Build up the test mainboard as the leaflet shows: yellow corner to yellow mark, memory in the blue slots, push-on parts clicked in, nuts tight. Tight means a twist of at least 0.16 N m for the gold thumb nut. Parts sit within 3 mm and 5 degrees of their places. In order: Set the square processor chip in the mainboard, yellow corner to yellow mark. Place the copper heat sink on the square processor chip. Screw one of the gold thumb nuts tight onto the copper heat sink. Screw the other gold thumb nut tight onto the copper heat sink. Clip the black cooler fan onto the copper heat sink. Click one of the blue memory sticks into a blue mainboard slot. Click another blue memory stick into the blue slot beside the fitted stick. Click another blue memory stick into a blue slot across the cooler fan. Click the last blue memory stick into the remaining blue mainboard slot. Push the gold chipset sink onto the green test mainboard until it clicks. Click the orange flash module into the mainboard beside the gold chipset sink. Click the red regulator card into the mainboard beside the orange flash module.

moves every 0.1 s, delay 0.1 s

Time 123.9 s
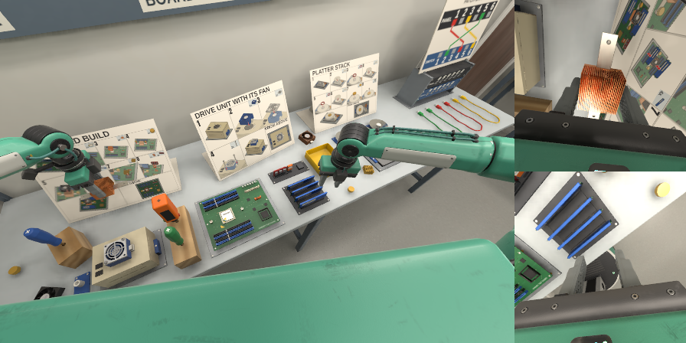C554 R564648342500600500600500491042e644570300 L378645337499600498458501591053e345560259

Re498498503 L563505520
L563506519
L563506518
L563507516
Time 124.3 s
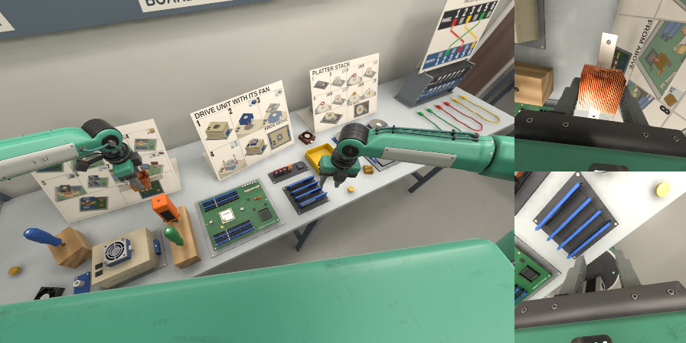C554 R564648342500600500600500491042e643569300 L405649346499600499458501591053e354562279

L563508514
L563508512
L564509508
L563510505e540512536
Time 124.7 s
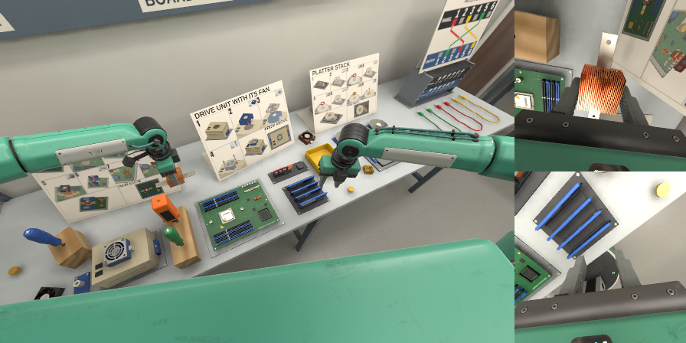C554 R564648342500600500600500491042e643569300 L429653351499600499458501591053e365566292

L563512498e541512533
L562513491e540514528
L557514479e535516521
L549514467e528516514
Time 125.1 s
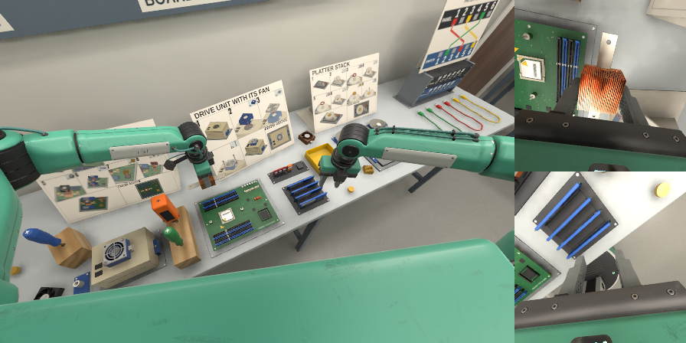C554 R564648342500600500600500491042e643569300 L456659351499600499458501591053e382572306

L534514454e515513506
L520512447
L507508454
L500504468500500500500
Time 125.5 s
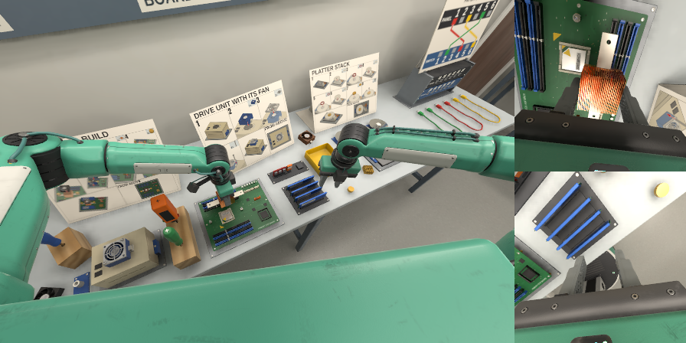C554 R564648342500600500600500491042e643569300 L472666331499600499458501591053e388579309

R499499499 L498501483
hold
hold
hold
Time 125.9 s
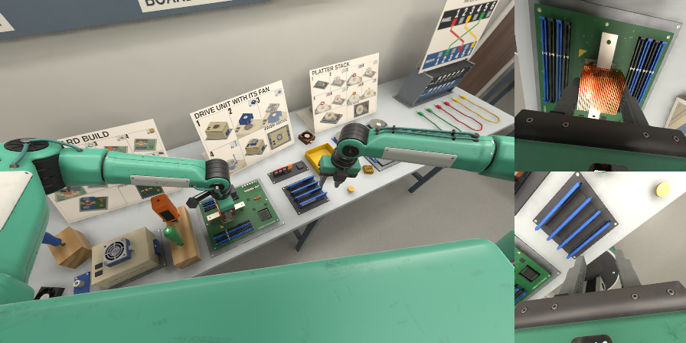C554 R564648342500600500600500491042e643569300 L472667325499600499458501591053e387580308

hold
hold
L498498499
L497499498
hold
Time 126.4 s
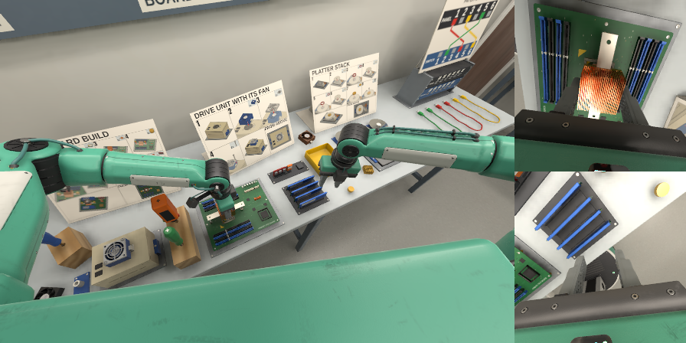C554 R564648342500600500600500491042e643569300 L472667325499600499458501591053e387580308

hold
hold
L500500497501500499500
L501503494
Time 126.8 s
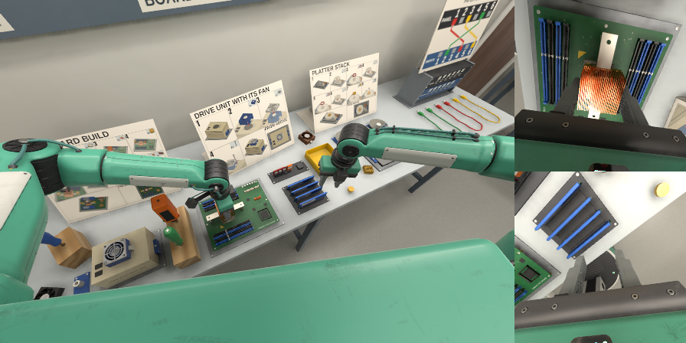C554 R564648342500600500600500491042e643569300 L472667325499600499458501591053e387580308

L500506495
L500507497500500499500
L499508499
L499507499
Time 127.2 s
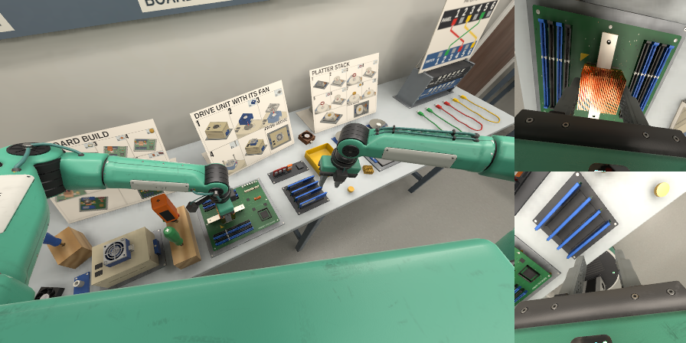C554 R564648342500600500600500491042e643569300 L472670324501600499458501591053e387582307

L499503499
hold
hold
L499500499500500500510
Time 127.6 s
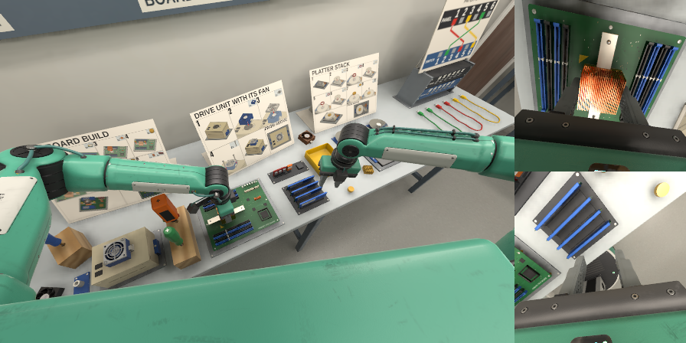C554 R564648342500600500600500491042e643569300 L472672324501600499458501591053e387583307

hold
hold
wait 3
R507504502 L500488498
R516511505 L499474499
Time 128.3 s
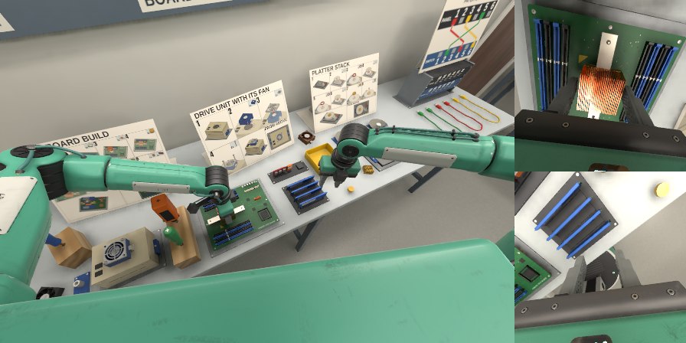C554 R564648342500600500600500491042e643569300 L472672324501600499458501591063e387583307

R527518509 L496459501501498500500
R535524512 L492449502500495500478e487471499
R541528514 L480448506500488500500e479468493
R542529514 L467453511500481500500
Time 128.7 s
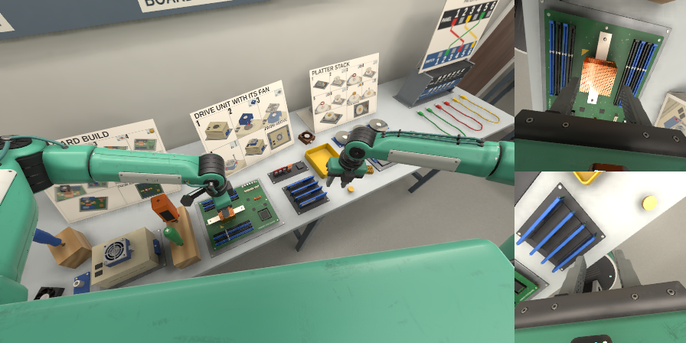C554 R575656347500600500600500491042e646570295 L470657324501600500455500589049e383574307

R540528514 L455465514499475500500
R537525514 L446477516499470500500
R529519511 L441490515500467500500
R519512506 L439499512500466501500e467494465
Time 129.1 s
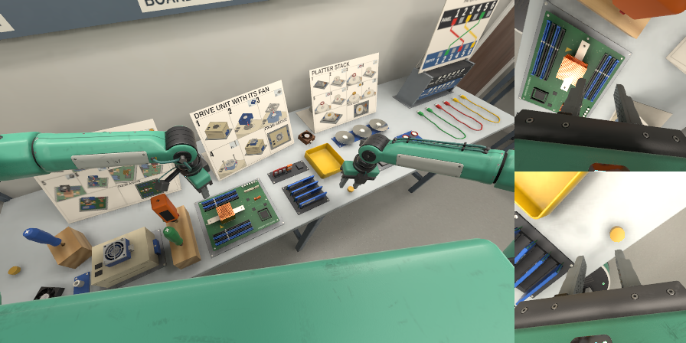C554 R593668353499600500600501491042e648572291 L453641331501600499426501568041e368565296

R509505502 L438503508500465501500
R503501500 L438505504500464501500
L438506498500464500500
L438505493501464500500
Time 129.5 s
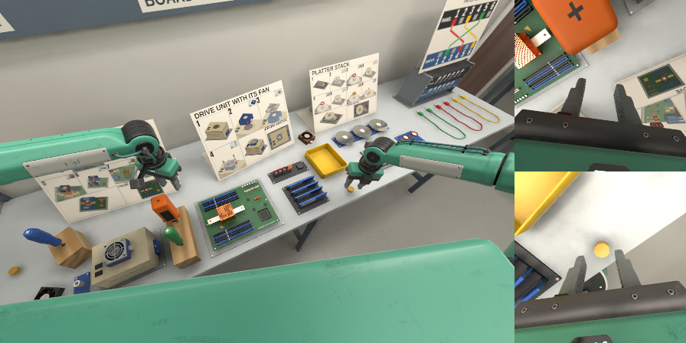C554 R599672355500600500600500491042e648572291 L427642335500600499402501521041e355564280

L439505488501464501500e478497457
L441505483500465501500e481494458
L442505479500466501500
L443505475500466501500
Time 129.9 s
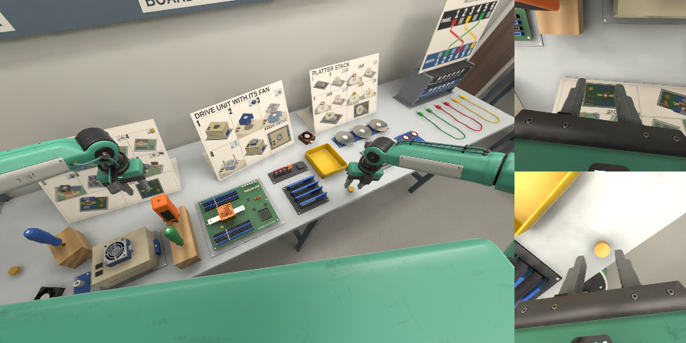C554 R599672355500600500600500491042e649572291 L401644331501600500405501468041e345562261

L446504473500467501500
L451504473500470500500
L462503479500477500500
L474502485500485501500
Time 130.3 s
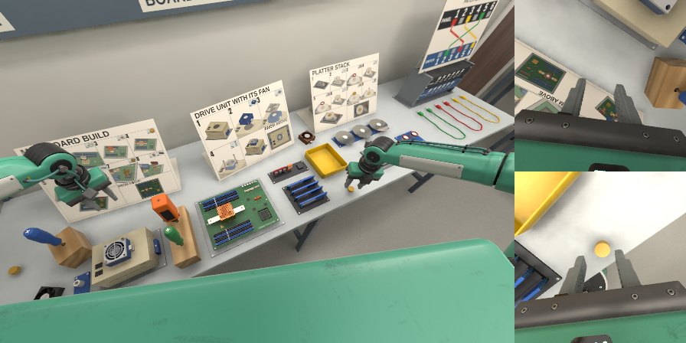C554 R599672355500600500600500491042e649572291 L375647319501600500436500424041e340560237

L488500493500493501500
hold
L500499500500500500500
L500499499
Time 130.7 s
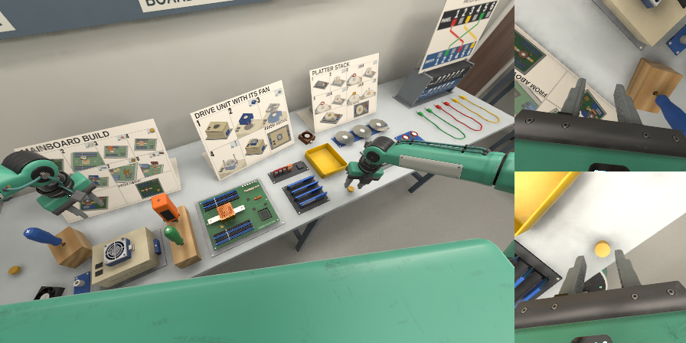C554 R599672356500600500600500491042e648572291 L371647317500600500443500418041e339560235

hold
hold
R500499499 L501499499
R499499499 L502499499
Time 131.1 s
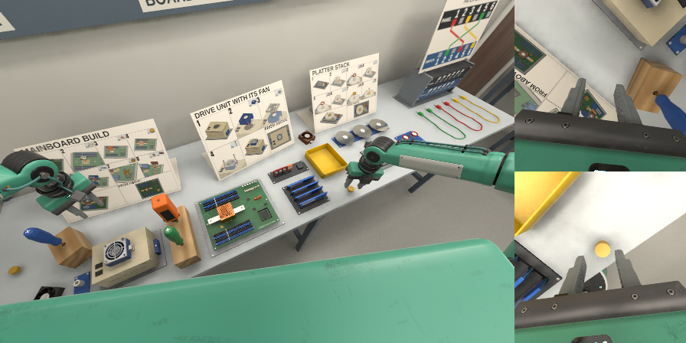C554 R599672355500600500600500491042e649572291 L371647317500600500443500418041e339560235

hold
hold
hold
R502507500500499500500
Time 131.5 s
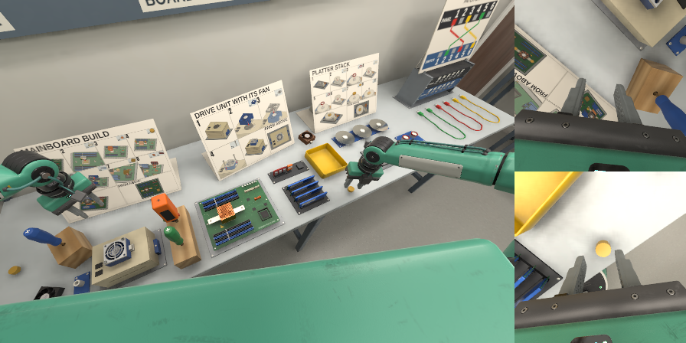C554 R598672355500600500600500491042e648572291 L371647316500600500443500418041e339560235

R505515501500498500500
R504519500
R502517500500499500500e494505508
R501510499
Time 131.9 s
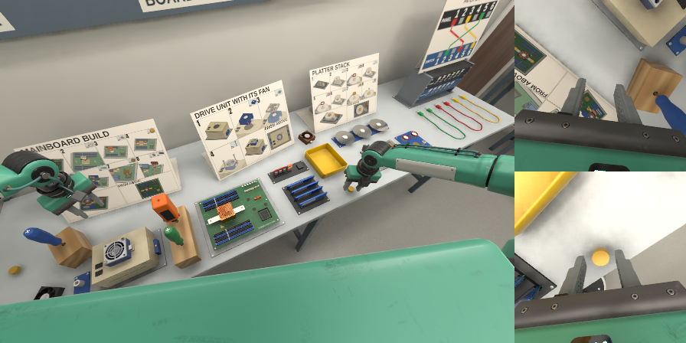C554 R600678356500600500600500493042e647575292 L371647316500600500443500418041e339560235

hold
hold
R500499499500500500460
R500499499500500500460
